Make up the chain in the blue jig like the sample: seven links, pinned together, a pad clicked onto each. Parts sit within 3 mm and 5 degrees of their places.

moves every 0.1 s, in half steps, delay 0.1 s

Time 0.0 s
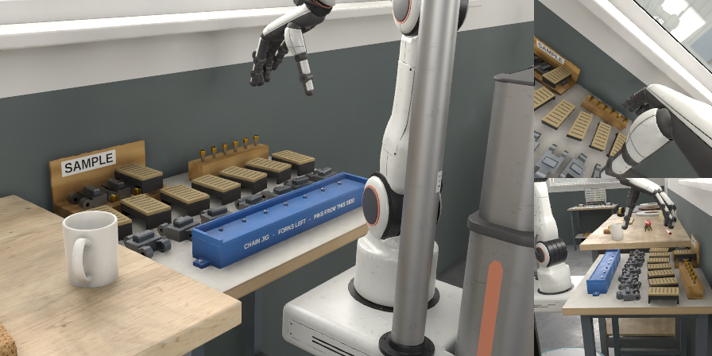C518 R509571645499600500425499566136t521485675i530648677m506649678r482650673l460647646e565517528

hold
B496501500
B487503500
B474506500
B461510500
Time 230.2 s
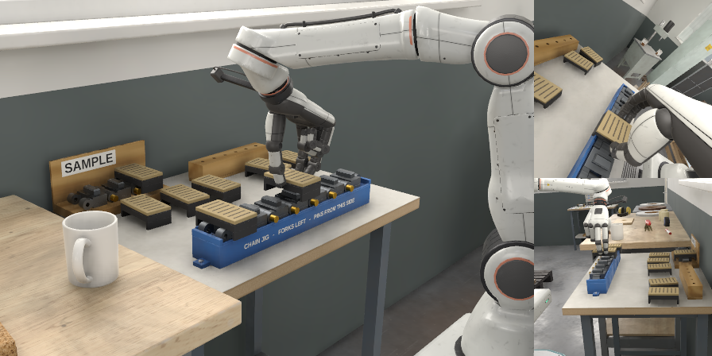C518 R514605575500600499567501575053t521528676i533603678m509603678r485561579l469559573e593533512

R502522500
R502512500
R502502500
hold
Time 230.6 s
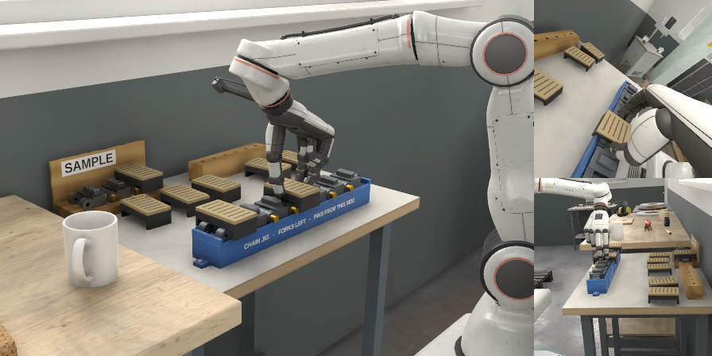C518 R514610575499600499567501574053t521528676i533603678m509603678r485561579l469559573e592533512

hold
Rt501516497i500492499m500492498
Rt500499500i500499500m500499500
Ri500501500m500501500
Rt500499500i499502500m500502500
Rt500499500i500502500m500502500
Rt500498500i500503500m500503500
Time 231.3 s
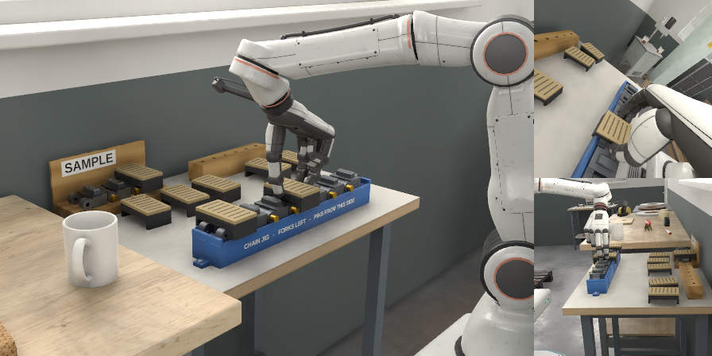C518 R514610575499600499567501574058t521526677i533605678m509605678r485561579l469559573e592533512

Rt501495500i500505500m500506500r500498505l501498503
Rt501497500m500505500l500498504
Rr500498509l501497508
Rt500501500r500498507l501499505
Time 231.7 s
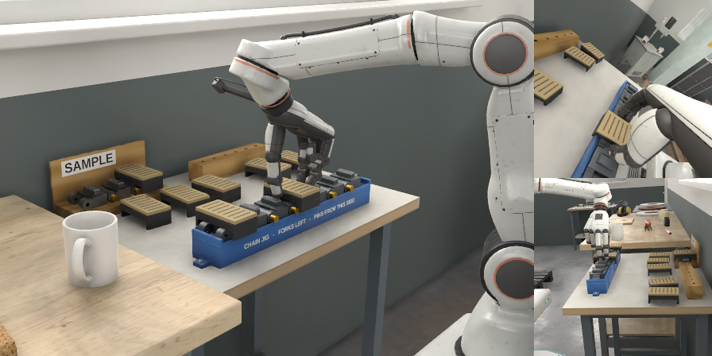C518 R514610575499600499567501574067t521522677i533610678m509611678r485559586l469557578e592533512

R502488500r500500505l501500504
R502468500r500500503l501500502
R502462498t500506500i500494500m500494500r500499504l501499504
R500476498t500511500i500489500m500488500r500499503
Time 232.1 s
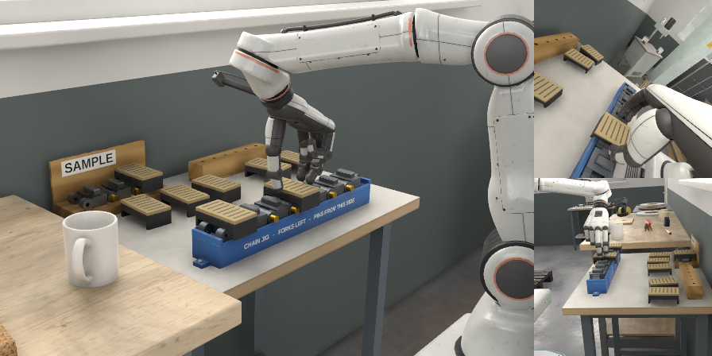C518 R514606575499600499567502575066t521523677i533610678m509611678r486558591l469556582e593533512

Rt500512500i500488500m500487500
R500498498t500511500i500487500m500487500
Rt500509500i500494500m500494500
R502498500t500503500i500495500m500495500
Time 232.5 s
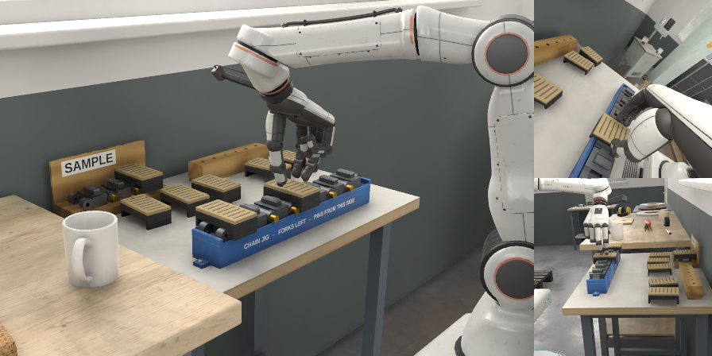C518 R514604574499600499567502574036t522537677i533594678m509594678r486557594l470555585e593533512

Rt500503500
Rt500502499i500497499m500497499
R502506500t501510498i500495499m499495498r500501497l500501497
R502516498t500501500i500501500m499500500r501500500l501500500
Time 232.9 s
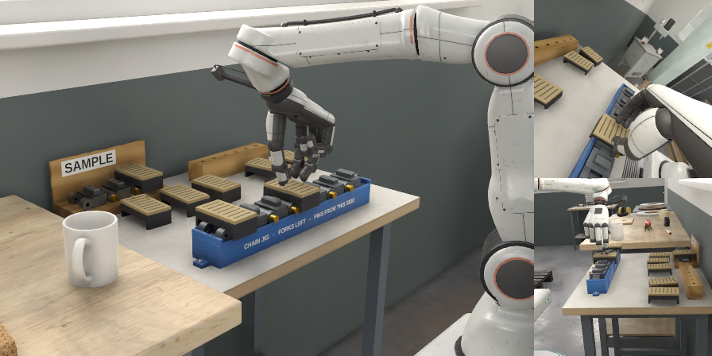C518 R514605575499600499567502574025t522543676i533589678m509589677r486557593l470556584e593533512

R502524498m500502501r500500501
R502526500502500500500t499496501l500499502
R502536500t499496501
R500544500t499495501i501504501m501503501
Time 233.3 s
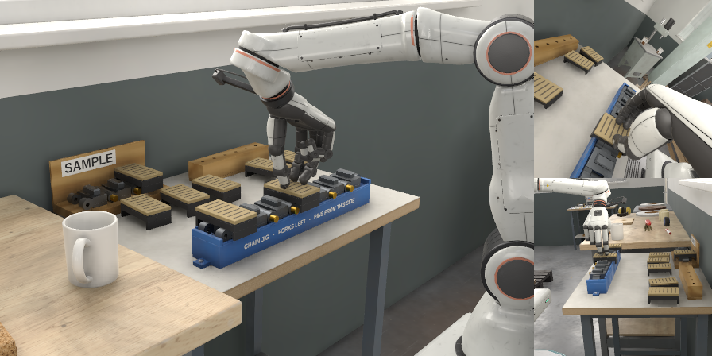C518 R514606575498600500567501575022t521545675i533588677m508589677r486557594l470555585e593533512

R500548500t500495502i501505502m501504502
Rt500494502m501504502
Rt500499501i501503501m500502501r500500499l501501499
Rt501504499i501500500m500499500r500500496l501501497
Rt501507499i500499500m500497500l501501496
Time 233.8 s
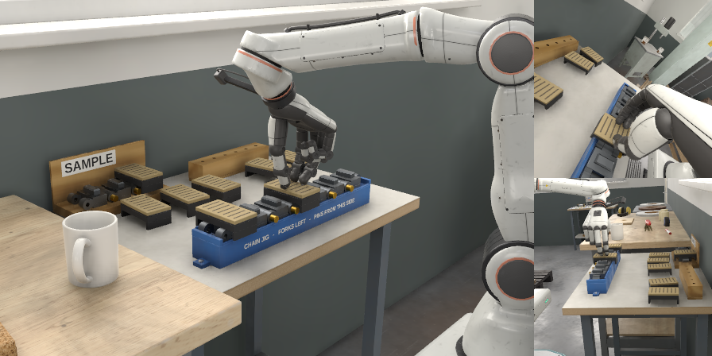C518 R514607575497600501567502574022t521545675i533588677m509589676r486557594l469555585e594533511

R500546500t501506499m500498500r500500497
R500528500t501503500i500500501m500500501r500500499l501500500
R496506499497496495500t501497501i501504501m500505501r500500502l500500502
R471482502499484496500t500488501i501511501m500512501r500500503
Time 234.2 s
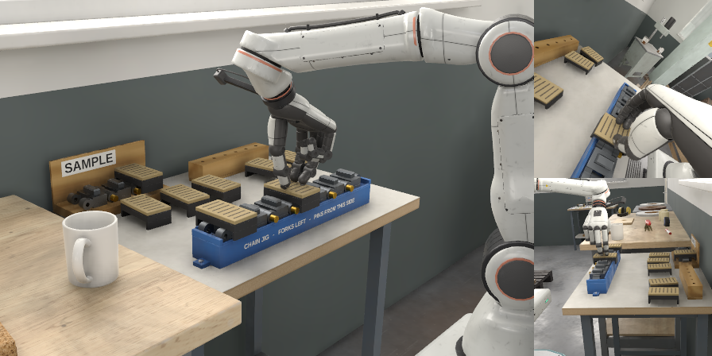C518 R514607575497600500567502574021t521545675i533588677m509587676r486557590l470556581e593533511

R443464506500468498500t500480501i501518501m500517501r500500503l500500503
R417470506500454500500t500480501i500519501m500518501r500500502
R402496509500444500500t500482500i500517500m500518500l501499501
R392510509500438502500t500483500i500516500m500517500
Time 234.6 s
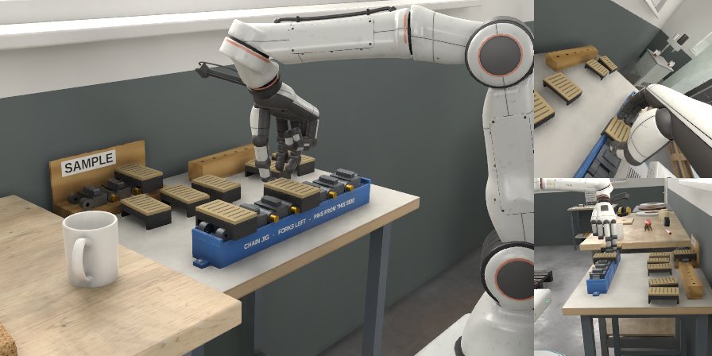C518 R500602576500600499544501590063t521525677i533609679m509609678r486557594l470556584e587534513

R392512509499438504500t500483500i500516500m500517500
R392510509501438504500t500485500i500514500m500514500
R392510509501438504500
R394510507501440506500
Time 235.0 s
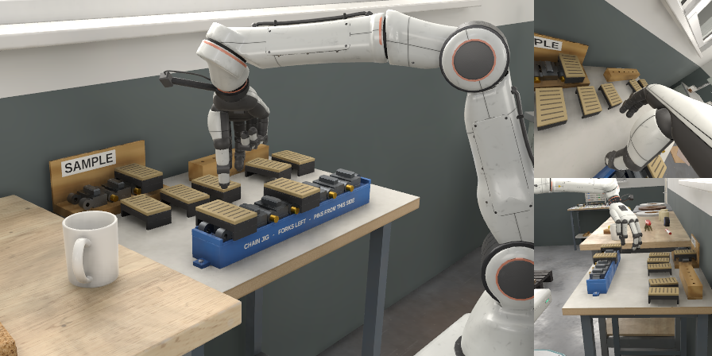C518 R479604578502600499504501600100t521506677i534627679m509628678r486557594l470555584e580536515

R392510509501438506500
R391510511501438506500
R395510511501440506500
R406514510501446506500
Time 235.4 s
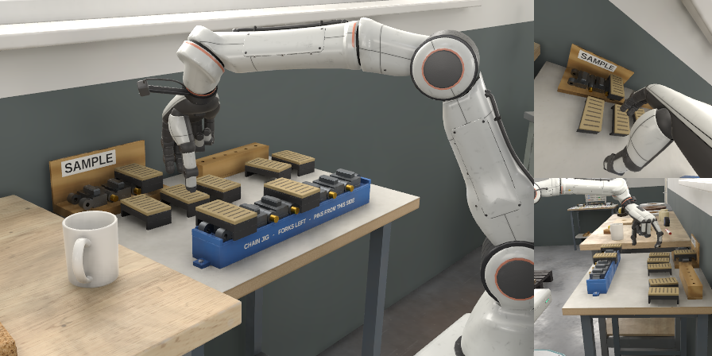C518 R452608580502600499454502589108t521502677i534631678m509631678r486557594l470555584e567543521

R423518507501456506500
R454528504499474506500
R483532502499490506500
R500520502
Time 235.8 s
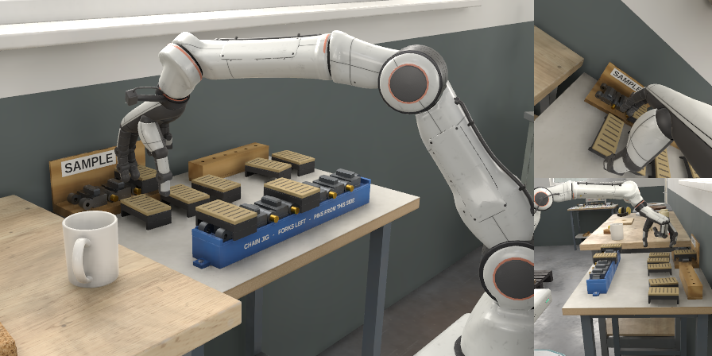C518 R438612581502600500432502573108t521502677i534631678m509631678r486557594l470555584e560547524

R503504503
hold
hold
R504516501
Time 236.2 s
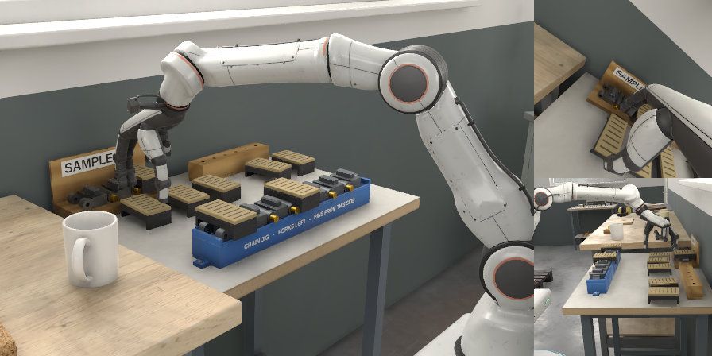C518 R437615581500600499431501573108t521502677i534631678m509631678r486557594l470555584e561547524

R504532499500498502500
R504538499
R504530501
R504518501
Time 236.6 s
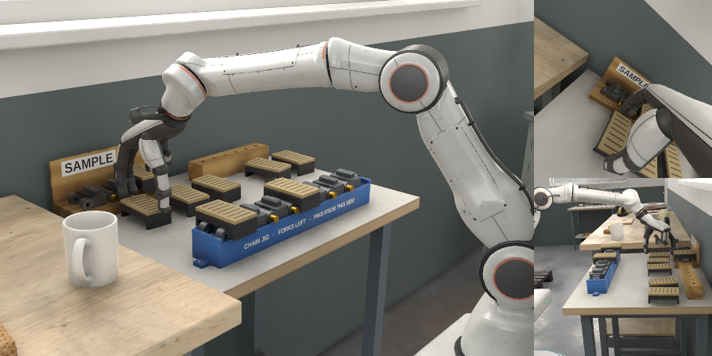C518 R438621581500600499431500572108t521502677i534631678m509631678r486557594l470555584e561547524

hold
hold
Rt500503500i500499500m500497500
R502498500t500505500i500496500m500495500
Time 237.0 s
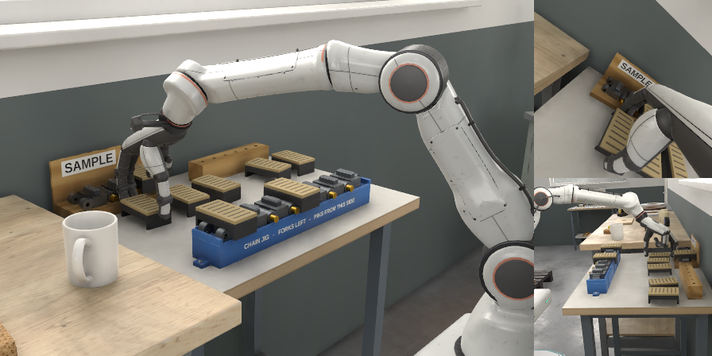C518 R438623581499600499431500572108t521502677i534631678m509631678r486557594l470555584e561547525

Rt500505500m500495500
Rt500505500i500496500m500495500
Rt499500500i500496500m500500499
Rt500501500i500501500m500499500
Rt500513500i500496500m500494499r500500498l500501498
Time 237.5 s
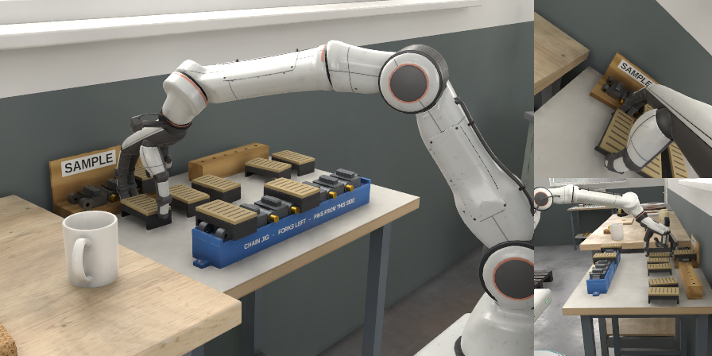C518 R438623581499600499431500572100t521505677i534626678m509627678r486557594l470555584e561547525

Rt501526499i499490500m500488499r500500496l501500496
Rt502534498i499485500m500484498r500500496l501501496
Ri499485500r500500496l501501496
Rt502534497i499483500m500482498r500500496l501501496
